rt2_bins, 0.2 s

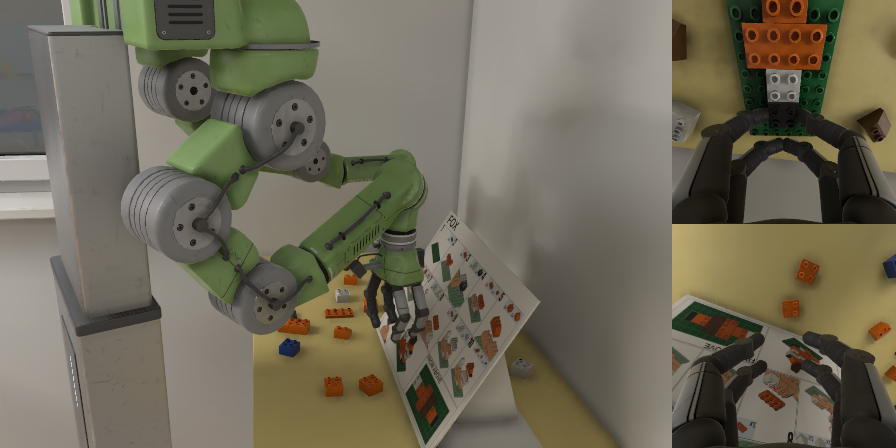R 334 -145 129, 0 0 -100, 0 100 0, 42, tips 18 -29 147, 18 29 147, -18 29 147, -18 -29 147. L 661 340 32, 4 14 -99, -97 25 0, 24, tips 18 19 146, 18 -22 146, -18 -5 141, -18 4 141. Base. Camera -245 -938 654, 47 82 -33, 87 -50 1

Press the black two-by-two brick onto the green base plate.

0 128 128 128 128 128 128 170 128 128 128 128 128 128 128 128 128 128 128 128 128 129 125 128 128 128 235 128 128 128 129 127 128 128 128 128 128 128 128 128 128 128
